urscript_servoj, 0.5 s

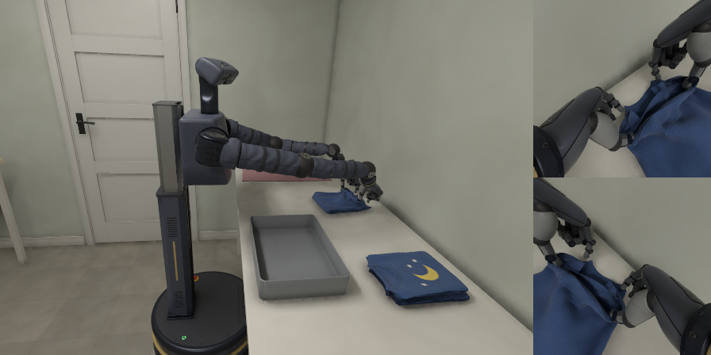R joints 77 -2 -74 17 89 -49 -7, 757 -23 45, -12 21 -97, 92 38 -3, 28, tips 15 17 125, 15 76 125, 7 43 74, -10 40 66, -21 39 59. L joints 67 18 -60 51 61 -55 21, 741 114 44, -7 -23 -97, -99 16 3, 29, tips 15 -16 124, 15 -77 125, 6 -43 73, -10 -40 64, -21 -39 57. Torso joints 644. Base. Camera 135 -1159 592, 12 93 -35, 99 -12 4
servoj([1.3526, -0.0287, -1.2911, 0.3001, 1.5561, -0.8550, -0.1276]) # right
rq_move(181) # right
set_thumb([0.015, 0.017, 0.125]) # right
set_index([0.015, 0.076, 0.125]) # right
set_middle([0.007, 0.043, 0.074]) # right
set_ring([-0.010, 0.040, 0.066]) # right
set_little([-0.021, 0.039, 0.059]) # right
servoj([1.1745, 0.3166, -1.0500, 0.8832, 1.0562, -0.9609, 0.3703]) # left
rq_move(178) # left
set_thumb([0.015, -0.016, 0.124]) # left
set_index([0.015, -0.077, 0.125]) # left
set_middle([0.006, -0.043, 0.073]) # left
set_ring([-0.010, -0.040, 0.064]) # left
set_little([-0.021, -0.039, 0.057]) # left
set_torso([0.644])
set_base([0.000, 0.000, 0.0000])

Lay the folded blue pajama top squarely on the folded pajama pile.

servoj([1.3823, -0.0876, -1.2581, 0.1716, 1.5820, -0.8730, -0.2112]) # right
set_thumb([0.015, 0.017, 0.124]) # right
set_index([0.015, 0.077, 0.125]) # right
set_ring([-0.010, 0.040, 0.065]) # right
set_little([-0.021, 0.039, 0.060]) # right
servoj([1.1890, 0.3154, -1.0431, 0.8755, 1.0633, -0.9747, 0.3610]) # left
rq_move(181) # left
set_thumb([0.015, -0.017, 0.124]) # left
set_middle([0.006, -0.043, 0.074]) # left
set_ring([-0.010, -0.040, 0.066]) # left
set_little([-0.021, -0.039, 0.060]) # left
set_base([0.000, 0.000, -0.0002])
